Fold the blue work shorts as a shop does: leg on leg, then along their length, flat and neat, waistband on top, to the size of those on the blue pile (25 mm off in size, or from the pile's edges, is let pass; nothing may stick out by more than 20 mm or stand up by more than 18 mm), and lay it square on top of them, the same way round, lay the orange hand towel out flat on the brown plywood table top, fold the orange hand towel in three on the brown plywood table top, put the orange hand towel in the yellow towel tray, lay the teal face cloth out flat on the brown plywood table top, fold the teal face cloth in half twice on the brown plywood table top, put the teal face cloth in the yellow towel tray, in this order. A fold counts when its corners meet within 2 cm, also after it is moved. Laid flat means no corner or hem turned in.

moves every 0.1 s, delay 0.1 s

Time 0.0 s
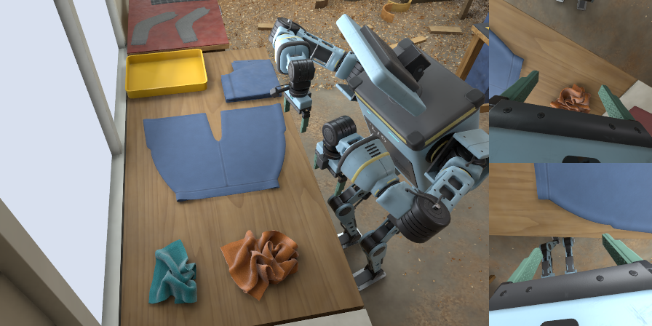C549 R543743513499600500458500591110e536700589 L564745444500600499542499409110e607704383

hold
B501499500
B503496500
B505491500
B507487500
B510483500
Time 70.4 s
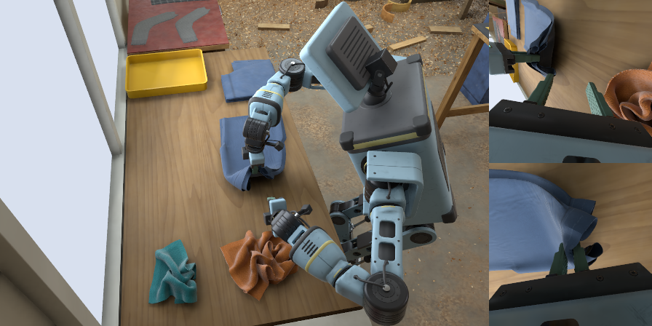C549 R506777486499600504517504402012e542721551 L521773437486567573512574434060e580723340

R496480520496500499500
R496480520495500499500
R496481521495500499500
R495481522495500499500
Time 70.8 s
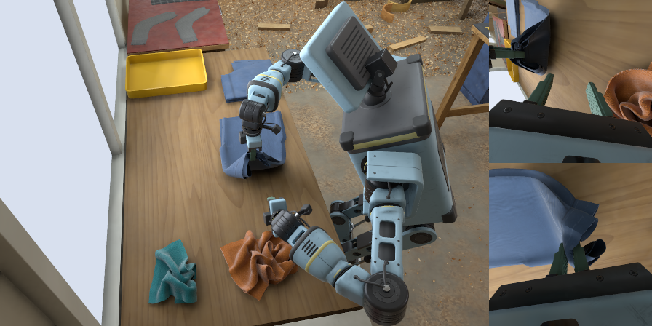C549 R504769495501600497517497401012e543718561 L521773437486567573512574434060e580723340

R495481522495499499500
R495482522495499499500
R495483522495500499500
R495484523494500499500
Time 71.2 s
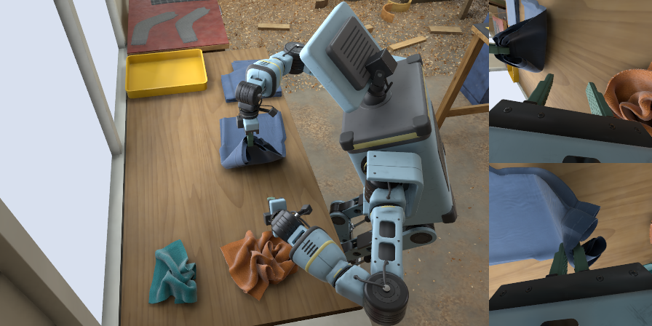C549 R502761505502599489518489402012e546716571 L521773437486567573512574434060e580723340

R495486524494500499500
R494488525494500499500
R494489526494500498500
R494490526494500498500
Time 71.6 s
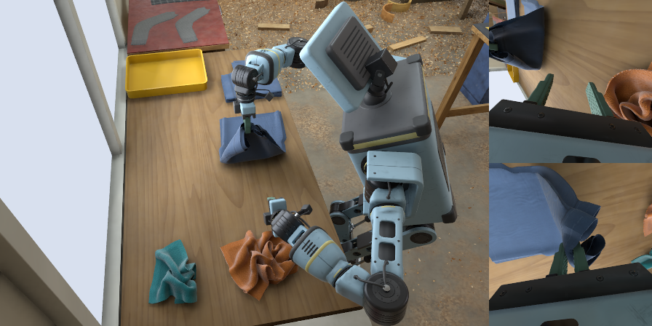C549 R500755515504598480517480404012e550716580 L521773437486567573512574434060e580723340

R494491526494500499500
R494491527493499499500
R495494527493499499500
R495497526494500499500
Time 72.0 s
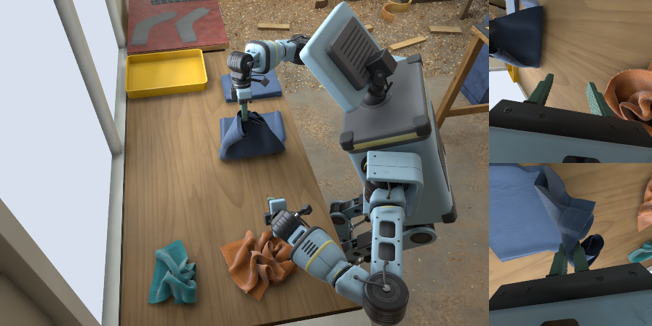C549 R498751527506595470518469406012e553717588 L521773437486567573512574434060e580723340

R495501525495500499500
R495506525496500499500
R495512524496500499500
R495516524496500499500
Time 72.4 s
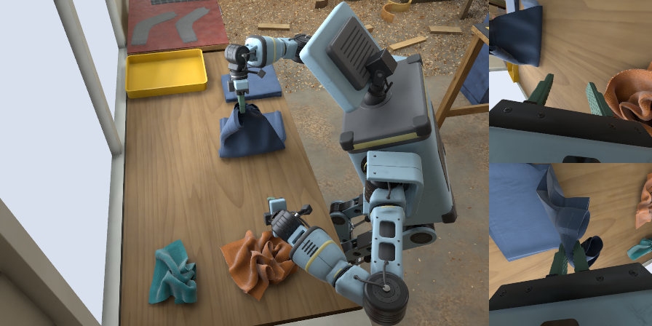C549 R496753538508593463517462409012e557720593 L521773437486567573512574434060e580723340

R495519523496500500500
R496520523496500500500
R496519522497500499500
R496519522498501499500
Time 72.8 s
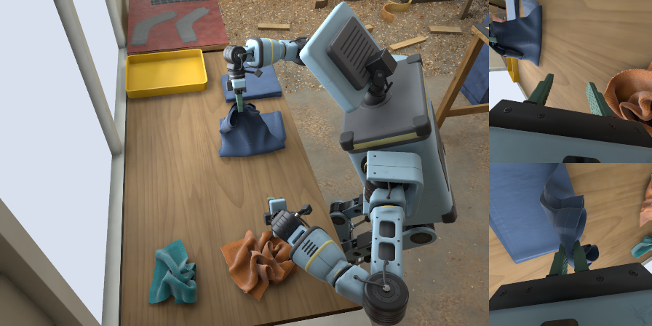C549 R494761548508590457517456412012e560725597 L521773437486567573512574434060e580723340

R496520521498501500500
R496520521498500500500
R496520520498500500500
R496520520498500500500
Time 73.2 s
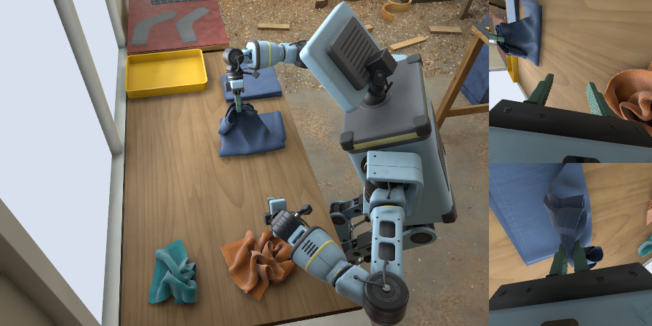C549 R492769558509588454516453413012e562730599 L521773437486567573512574434060e580723340

R496521520498500500500
R496520520498500499500
R496520520498500499500
R496520520
